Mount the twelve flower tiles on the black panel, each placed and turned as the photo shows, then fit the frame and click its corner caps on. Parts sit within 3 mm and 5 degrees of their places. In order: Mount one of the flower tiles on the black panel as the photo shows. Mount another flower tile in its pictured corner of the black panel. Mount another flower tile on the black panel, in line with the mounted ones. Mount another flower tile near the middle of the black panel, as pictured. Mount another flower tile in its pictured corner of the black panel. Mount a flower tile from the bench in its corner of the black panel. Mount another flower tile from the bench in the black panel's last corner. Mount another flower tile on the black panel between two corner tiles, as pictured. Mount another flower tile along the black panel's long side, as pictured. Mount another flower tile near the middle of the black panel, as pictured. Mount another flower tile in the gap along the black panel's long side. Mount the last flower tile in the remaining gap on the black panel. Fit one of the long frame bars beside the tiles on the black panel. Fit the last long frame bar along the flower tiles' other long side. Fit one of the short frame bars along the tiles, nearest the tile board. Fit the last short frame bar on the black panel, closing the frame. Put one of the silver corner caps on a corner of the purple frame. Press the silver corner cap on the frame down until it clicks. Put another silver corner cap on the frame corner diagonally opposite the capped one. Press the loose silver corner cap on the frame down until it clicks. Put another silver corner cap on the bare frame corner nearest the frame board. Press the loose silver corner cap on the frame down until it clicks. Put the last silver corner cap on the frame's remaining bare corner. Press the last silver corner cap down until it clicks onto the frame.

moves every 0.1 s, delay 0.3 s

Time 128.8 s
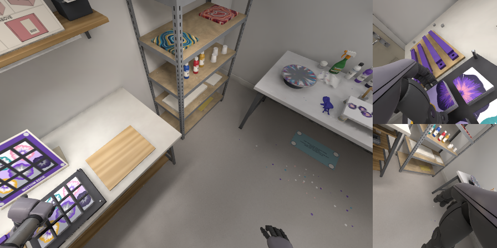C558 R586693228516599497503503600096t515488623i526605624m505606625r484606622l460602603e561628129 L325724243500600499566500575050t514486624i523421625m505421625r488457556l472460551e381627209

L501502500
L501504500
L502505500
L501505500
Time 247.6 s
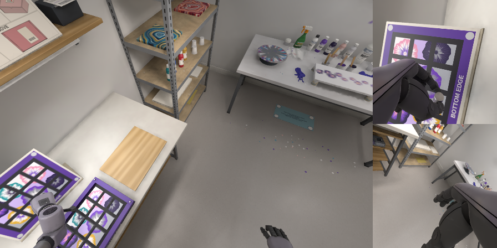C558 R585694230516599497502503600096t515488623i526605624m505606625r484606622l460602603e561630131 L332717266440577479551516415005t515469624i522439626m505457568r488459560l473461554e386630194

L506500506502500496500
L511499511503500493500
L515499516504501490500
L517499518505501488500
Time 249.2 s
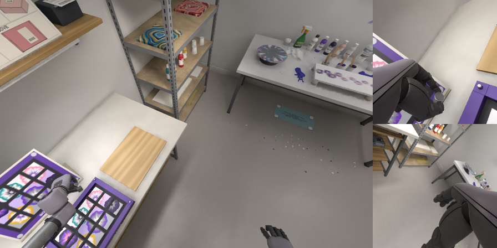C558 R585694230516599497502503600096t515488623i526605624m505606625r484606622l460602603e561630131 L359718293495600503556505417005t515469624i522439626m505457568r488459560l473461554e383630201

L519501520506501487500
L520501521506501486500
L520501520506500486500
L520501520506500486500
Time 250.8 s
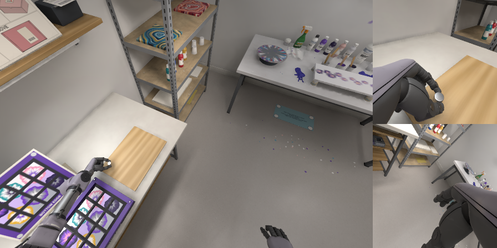C558 R585694230516599497502503600096t515488623i526605624m505606625r484606622l460602603e561630131 L389730323557577530554493416005t515469624i522439626m505457568r488459560l473461554e397642227

Lt501495499i500505499
Lr500499500
Lr500500501
Lm500501501
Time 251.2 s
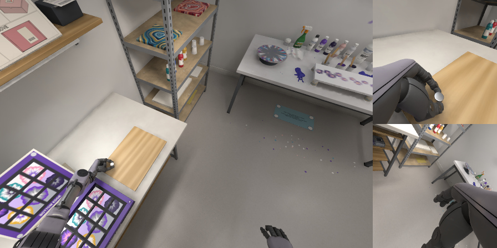C558 R585694230516599497502503600096t515488623i526605624m505606625r484606622l460602603e561630131 L390734323557576531554493416005t514468624i522439626m505456567r488459559l473461554e399642232

L500502500
L500504500
L500504500
L501500500
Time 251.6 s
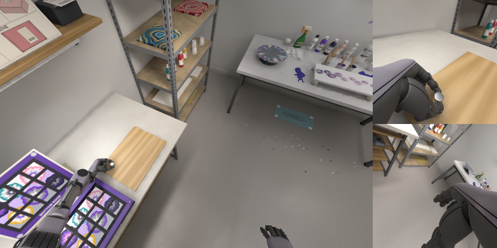C558 R585694230516599497502503600096t515488623i526605624m505606625r484606622l460602603e561630131 L390734323557577530554493416005t514468624i522439626m505456568r488459560l473461554e399642232

L502499499
hold
hold
hold
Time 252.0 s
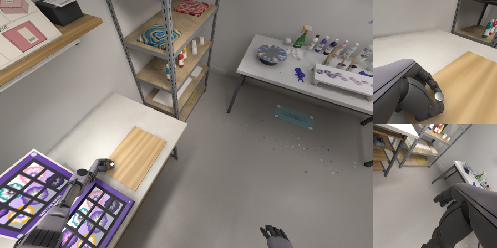C558 R585694230516599497502503600096t515488623i526605624m505606625r484606622l460602603e561630131 L390734323557577530554493416005t515468624i522439626m505457568r488459560l473461554e399642232

L500500500
Lt501497499i500503499
Lt500499500i500501500
Lt500501500i500499500
hold
Lt500501500i500499500
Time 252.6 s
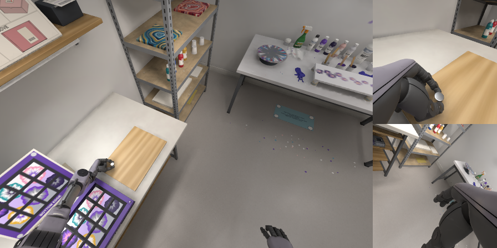C558 R585694230516599497502503600096t515488623i526605624m505606625r484606622l460602603e561630131 L390734323557577530554493416006t515468624i522439626m505457568r488459560l473461554e399642232

Lt500501500i500499500
Lt500504500i500496500
Lt500509500i501493499m500500502r500501502l500501502
Lt501509500i501493499m500500504r500501504l500501504
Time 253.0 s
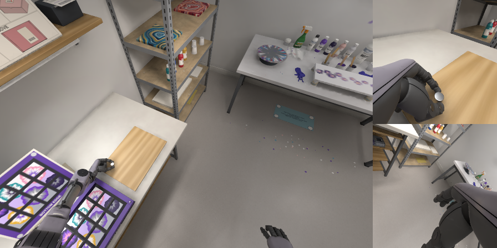C558 R585694230516599497502503600096t515488623i526605624m505606625r484606622l460602603e561630131 L390734323557577530554493416008t515470624i522437627m505457568r488459560l473461554e399642232

Lt500505500m500500505r500501505
Lt500501500l500501503
Lm500500502r500500502
L500499500m500500501r500500501
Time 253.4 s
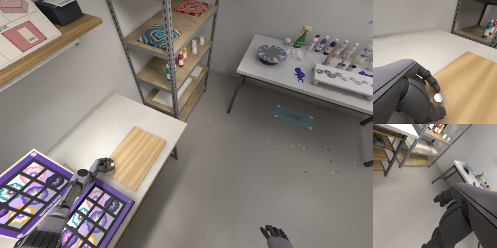C558 R585694230516599497502503600096t515488623i526605624m505606625r484606622l460602603e561630131 L390734323557577530554493416020t515478624i523430626m505457572r489460564l473462557e399642232

L500494500m500500501l500500501
L497489498
L491483494
L486480490
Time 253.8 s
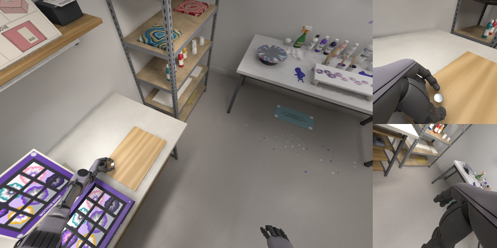C558 R585694230516599497502503600096t515488623i526605624m505606625r484606622l460602603e561630131 L390733323557576530554493416020t515478624i523429626m505457574r489460566l473463559e399642231

L487482490
L490486493
hold
hold
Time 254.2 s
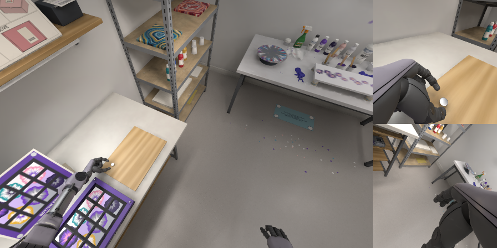C558 R585694230516599497502503600096t515488623i526605624m505606625r484606622l460602603e562630131 L385726320557577530554493416020t515478624i523429626m505457574r489460566l473462560e392639223

L501500500
hold
hold
hold
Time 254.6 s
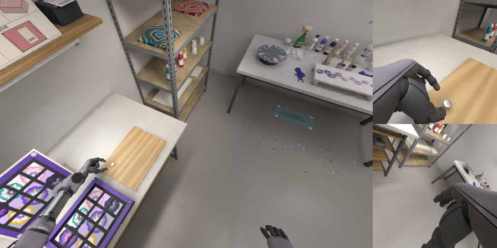C558 R585694230516599497502503600096t515488623i526605624m505606625r484606622l460602603e561630131 L384724319557577530554493416020t515478624i523429626m505457574r489460566l473462560e391638221

Lt500505501i501493502m500500507
Lt500516502i502481502m500493526
Lt500526500i502474500m500469545
Lt501527499i502476498m500444543
Lt500521497m500448525
Li501490498m500467506
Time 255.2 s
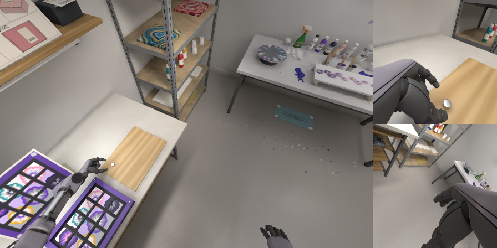C558 R585694230516599497502503600096t515488623i526605624m505606625r484606622l460602603e561630131 L384724319557577530554493416045t515492626i524412628m505451600r489460566l473462560e391638221

Lt500505499m500485500
hold
L500499500t500498501i500503501m500504500
L500494500t500494501i499506500m500510499
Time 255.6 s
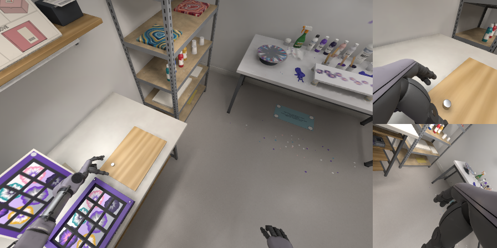C558 R585694230516599497502503600096t515488623i526605624m505606625r484606622l460602603e561630131 L384724319557577530554493416096t515512623i526396625m505398625r489460566l473462560e391638221

L499489500t500491501i499509500m500511499
L499487500500501500500t500489501i499510500m500509500
L501488501500502502500t500489501i499509500m500509501
L504493502498506507500i499510500m500511500
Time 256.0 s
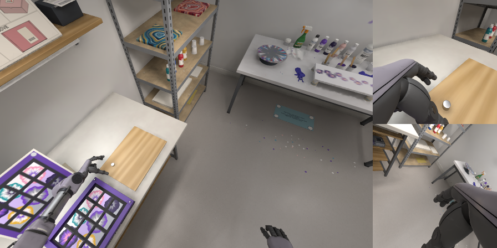C558 R585694230516599497502503600096t515488623i526605624m505606625r484606622l460602603e561630131 L384722319557577530554493416089t515508624i525403626m505404625r489460566l473462560e390637220

L508497504495512514500t500496499i499511500m500511500
L512497508494520526500t500494499i499511500m500511500
L515497509494526534500t500491500i499511500m500511500
L515499507496527535500t500491500i499511500m500510500
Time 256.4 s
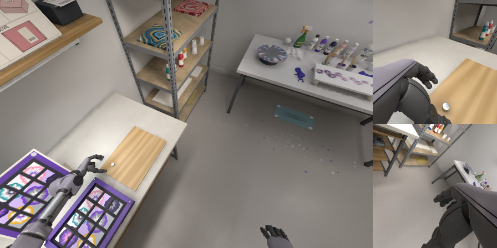C558 R585694230516599497502503600096t515488623i526605624m505606625r484606622l460602603e561630131 L385719319551583522546495412066t515497625i524415626m505416625r489460566l473462560e389637218

L512502506499522529500t500490500i500505500m500505500
L508507503500515519500t500490500i500505500m500504500
L504511502501507509500t500490500
L500511500t500496499i500505499m500504499
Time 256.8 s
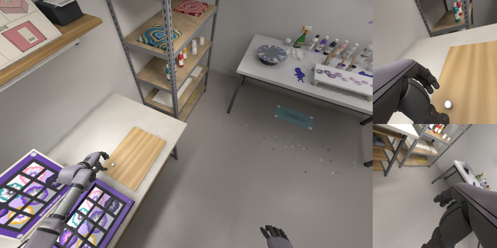C558 R585694230516599497502503600096t515488623i526605624m505606625r484606622l460602603e561630131 L389719322512599505512504401044t515487625i523428626m505428625r489460566l473462560e397643220

L501509500500500501500t500499500i500501500m500501500
Lt500498500
Lt500492499i500502500m500502500r500500499l500500499
L499500500t500498500i500499500m500499500r500500499
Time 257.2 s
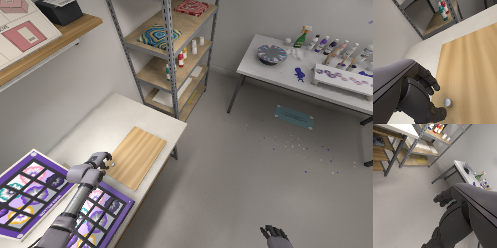C558 R585694230516599497502503600096t515488623i526605624m505606625r484606622l460602603e561630131 L390723322504600505506505400032t515479624i522431625m505431625r489460566l473462560e402645222

Li500499500r500500501l500500501
L500503500t500502500r500500501l500500501
L501513501t500501500
L503521502
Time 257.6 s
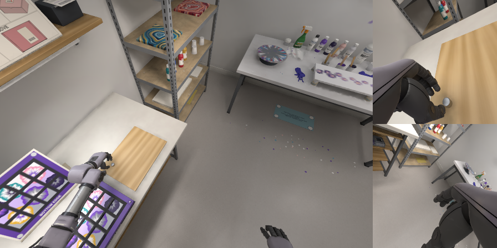C558 R585694230516599497502503600096t515488623i526605624m505606625r484606622l460602603e561630131 L390724322503600505506505400029t515475624i522431625m505431625r489460565l473462559e402645222

L503521502
L501515501t500498500i500503500m500502500
L500510501t500494500i499506500m500506500
L501507501t500491500i499510500m500509500
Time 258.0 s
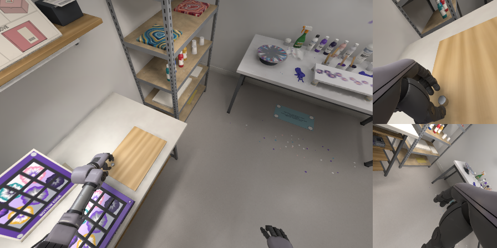C558 R585694230516599497502503600096t515488623i526605624m505606625r484606622l460602603e561630131 L391730323504600505506505400031t515476624i523430625m505430625r489460566l473462560e406647226

Lt500489500i499506500m500511500
Lt500496500i499506500m500505500
Lt500500499i500502500m500502500
Lt501493497i500506498m500503498r500500499l500500499
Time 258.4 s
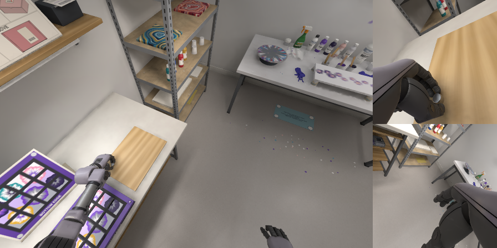C558 R585694230516599497502503600096t515488623i526605624m505606625r484606622l460602603e561630131 L391734323504600505506505400015t515469624i522438626m505438625r489460566l473462560e408648228

Lt502484495i499508497m500506497r500500497l500500497
Lt502479493i499510496m500508496
Lr500500497
Li499511496m500508496r500500497l500500498
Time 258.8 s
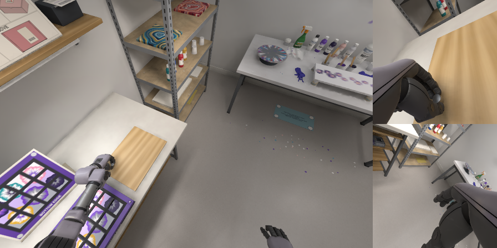C558 R585694230516599497502503600096t515488623i526605624m505606625r484606622l460602603e561630131 L391734323504600505506505400013t515468624i522440625m505440625r489460565l473462559e408648228

Lt502482494l500500498
L500497500r500500497l500500498
L500493500r500500497l500500498
L499487499
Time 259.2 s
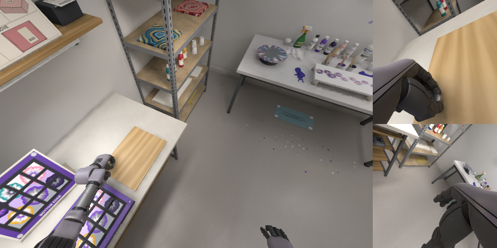C558 R585694230516599497502503600096t515488623i526605624m505606625r484606622l460602603e561630131 L391734323503600505506505400011t515467624i522440625m505441625r489460561l473462556e408648228

L497482497r500499497l500499498
L492475490501500500500
L485472479
L476477465502500500500r500499499l500499498
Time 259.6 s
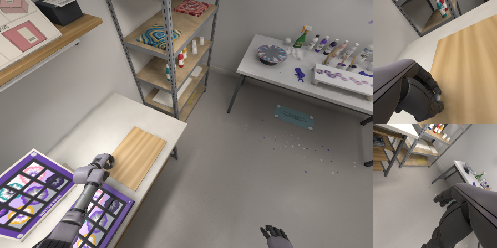C558 R585694230516599497502503600096t515488623i526605624m505606625r484606622l460602603e561630131 L391728323503600505506505400011t515467624i522440625m505441625r489460558l473462554e405647225

L471486458503500499500
L470494456503500499500
L473499462
L482503475502500500500
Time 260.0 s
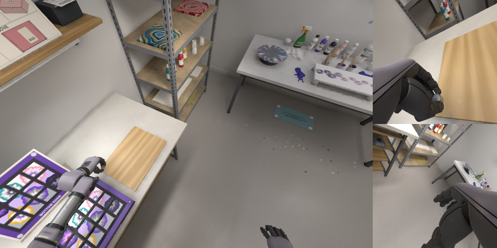C558 R585694230516599497502503600096t515488623i526605624m505606625r484606622l460602603e562630131 L382719310503600508506507400011t515467624i522440625m505441625r488458556l472461552e390638210

L490504487
L497505495
L499505498
hold
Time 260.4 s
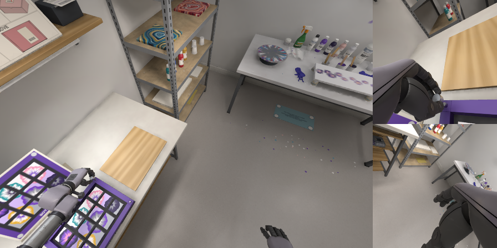C558 R585694230516599497502503600096t515488623i526605624m505606625r484606622l460602603e562630131 L374719299503599511506510401011t515467624i522440625m505441625r488458556l472461551e384631202

hold
hold
hold
L501502502498500503500
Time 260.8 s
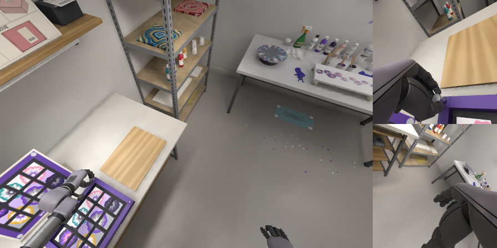C558 R585694230516599497502503600096t515488623i526605624m505606625r484606622l460602603e561630131 L374721298503599510506510401011t515467624i522440625m505441625r488458556l472461551e384631202

L503504503497500505500
L504505504497500506500
L503505503496500506500
L502504503497500505500
L502504502
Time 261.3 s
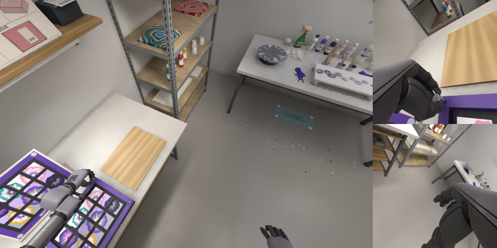C558 R585694230516599497502503600096t515488623i526605624m505606625r484606622l460602603e561630131 L374722299499600508506508400011t515467624i522440625m505441625r488458556l472461551e387634203

L501505500
L500505500
L500504500
L500504500
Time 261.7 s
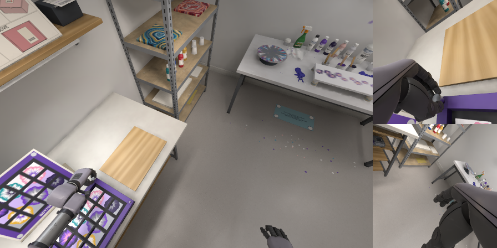C558 R585694230516599497502503600096t515488623i526605624m505606625r484606622l460602603e561630131 L375724300493600504505505400011t515467624i522440625m505441625r488458556l472461551e390636204

L500503500
hold
hold
L500500500t501489497i499507498m500505498r500499500l500499500
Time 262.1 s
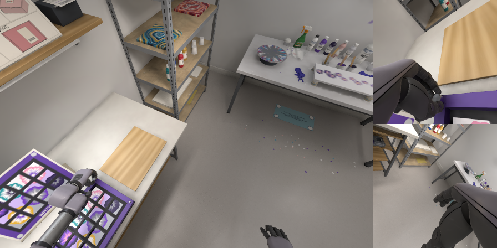C558 R585694230516599497502503600096t515488623i526605624m505606625r484606622l460602603e561630131 L375726300493600504505505400011t515467624i522440625m505441625r488458556l472461551e391637205

L500499500t500498500i500501500m500501500r500499500l500499500
Lt500501500i500499500m500499500r500501500l500501500
L500498500r500501500l500501500
L499496500498500499500t500500499i500499499m500499499
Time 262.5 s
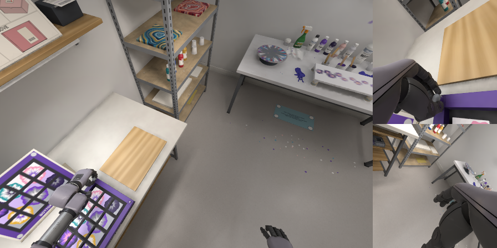C558 R585694230516599497502503600096t515488623i526605624m505606625r484606622l460602603e561630131 L375726300493600504505505400013t515468624i522439626m505440625r488457556l472460551e391637205

L498495501497500497500t500500499i500499500
L498494502497500495500t500503500i500496500m500496500
L499494501497500496500t500502500i500499500m500500501r500501510l500501508
L500495500t500502501m500504501
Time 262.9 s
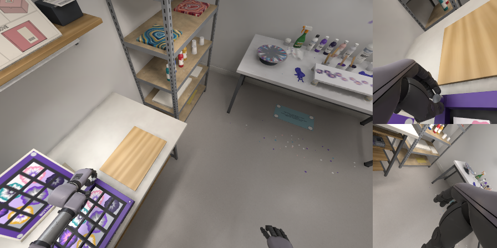C558 R585694230516599497502503600096t515488623i526605624m505606625r484606622l460602603e561630131 L375724300495600502505502400016t515469624i522438625m505438625r488458556l473461551e389636205

L500497500500500499500i500501500m500504500
L500499500500499499500i500499500m500506499r500500503
Li500499500m500506500
L500500501500500500500m500505500
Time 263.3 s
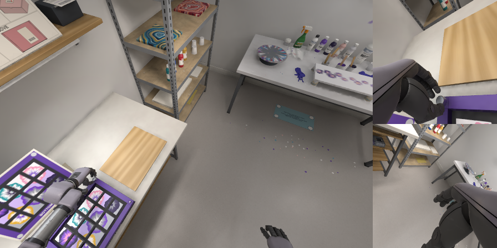C558 R585694230516599497502503600096t515488623i526605624m505606625r484606622l460602603e561630131 L375722300499600500506500400018t515471624i522436625m505440626r489460565l473462559e386634206

L500500500m500505500
Lt500497500m500501500
L500501500t502484496i499507498m500506497r500500498l500500499
L500503500t500497500i500502500m500502500r500501500l500500501
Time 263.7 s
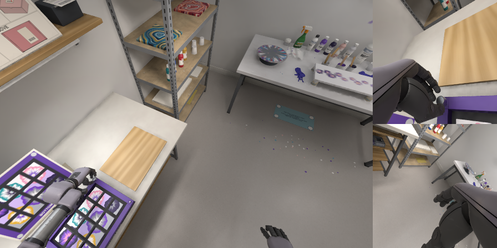C558 R585694230516599497502503600096t515488623i526605624m505606625r484606622l460602603e561630131 L375722300500600500506500400016t515472625i522435625m505446625r489460566l473462559e386634206

L500504500t500497500i500503500m500502500r500500501
L500505500t499501501i500501501r500500501
L500506500t500497501i500503501m500500501
L500507499t500496500i500504500
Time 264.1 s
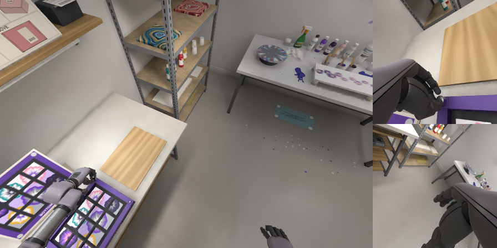C558 R585694230516599497502503600096t515488623i526605624m505606625r484606622l460602603e561630131 L375723300500600500506500400005t515465624i522439625m505450624r489460566l473462560e387634206

L500509497t500495500i500505500
L501511497t500493499i499506499
L501513497i500505500
L501515497i500501499m500497502
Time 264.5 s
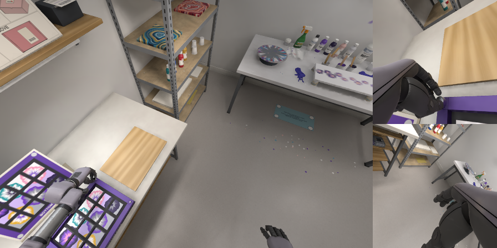C558 R585695230516599497502503600096t515488623i526605624m505606625r484606622l460602603e561630131 L374724301499600500506500400002t515465625i521443625m505453623r489460566l473462560e388635207

L501517496t501489497i500503499m500499501r500500498l500500498
L502501499500500500500i500504498m500499501
Lt501488497r500500497l500500498
Ll500500498
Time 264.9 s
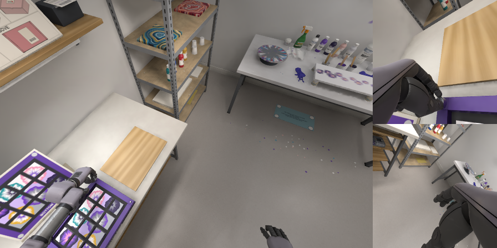C558 R585695230516599497502503600096t515488623i526605624m505606625r484606622l460602603e561630131 L375724301499600500506500400000t514465625i521445625m505454622r489460566l473462560e388636207

L500502501t502490497m500501500
Lt502489496i500503499m500502499r500499499
Lt502487496i500504499r500499498l500500499
Lt502486495m500503499
L500497501t502485495l500500499
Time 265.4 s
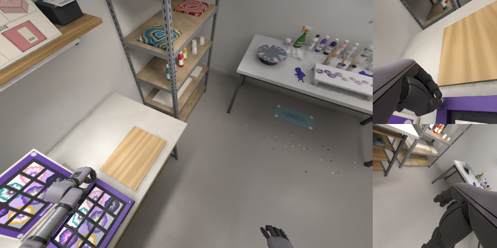C558 R585694230516599497502503600096t515488623i526605624m505606625r484606622l460602603e562629131 L375723301499600499506499400000t514462625i521447625m505453623r489459562l473462557e387635207

L500492501i500505498
L500486501t502491497i500501499m500498500r500500501
L498485498500498500500t500507500i501490501m500488501r500501503l500500502
L492489493500494500500t500517501i501484501m500480501r500501505l500500504
L485493488501489499500t500518501i501487501m500484501
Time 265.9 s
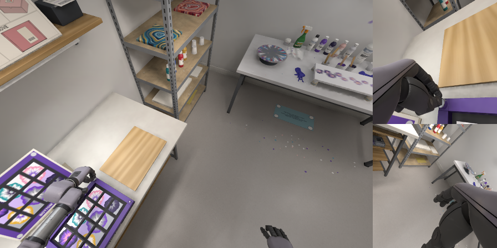C558 R585694231516599497502503600096t515488623i526605624m505606625r484606622l460602603e561630131 L375720301499600500506500400000t515458624i521448624m505452624r489459561l473462556e385633206

L478496481501483499500i501490500m500487500
L471496476501479499500m500494500
L467496473501476500500
L466495472501473500500
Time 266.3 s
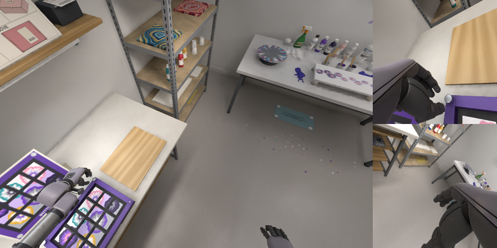C558 R585694230516599497502503600096t515488623i526605624m505606625r484606622l460602603e562630131 L369717296500600500521500402026t515474624i522433625m505433625r489460566l473462559e381628202

L461494467501469499500
L457494464502467499500
L453493462502465500500
L452493461502463500500
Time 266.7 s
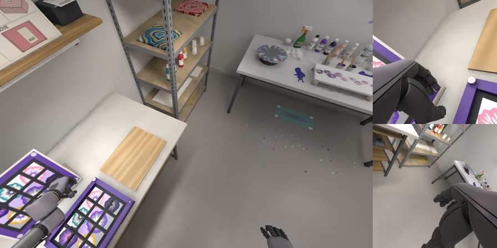C558 R585694230516599497502503600096t515488623i526605624m505606625r484606622l460602603e562630131 L355715284500600501556501417031t515476624i523430625m505430625r489460566l473462560e375619197

L452492461502463500500
L452492460501463500500
L455493463500465501500
L459494466500467501500
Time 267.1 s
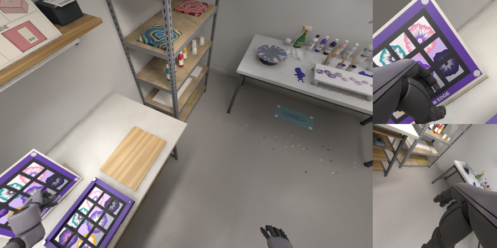C558 R585694230516599497502503600096t515488623i526605624m505606625r484606622l460602603e562630131 L334711267499600504590503456031t515476624i523430625m505430625r489460566l473462560e368608196

L471496474500475500500
L481497483500484500500
L491499492500492500500
hold
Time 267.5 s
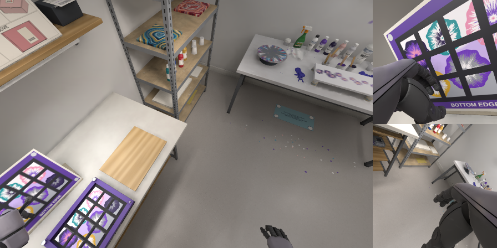C558 R585694230516599497502503600096t515488623i526605624m505606625r484606622l460602603e562630131 L318709253496600504600504499031t515476624i523430625m505430625r489460566l473462560e365601199

L500500500
hold
hold
B495499507
B487496519
